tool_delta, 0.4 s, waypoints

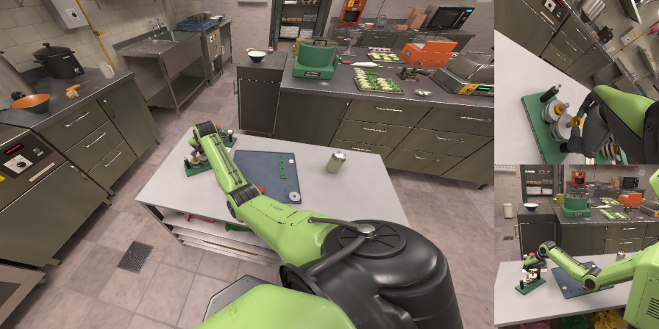R -210 553 560, 14 97 19, -80 0 60, 9, tips 18 30 107, 18 63 108, 6 45 63, -10 43 56. Head -28 49. Camera 633, 0 75 66, 100 0 0

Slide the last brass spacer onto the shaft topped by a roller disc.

R502499510500499500491t500507496i502492497m500500500r500500500
